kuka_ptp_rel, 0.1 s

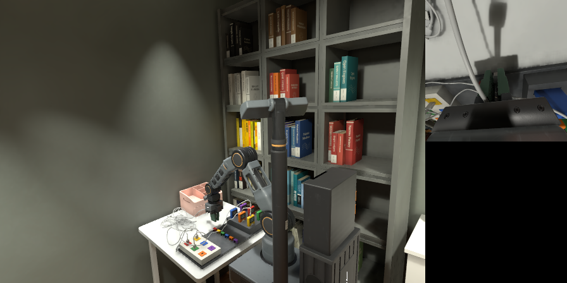R joints 3 29 107 0 44 -3, 501 -22 62, 0 0 -100, 0 -100 0, 10. Torso joints 400. Base. Camera -495 832 762, 74 -65 -18, -67 -74 -6

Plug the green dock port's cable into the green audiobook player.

PTP_REL {A1 -0.03, A2 -2.78, A3 1.06, A4 0.00, A5 1.66, A6 0.03}
GRIP(0.8)
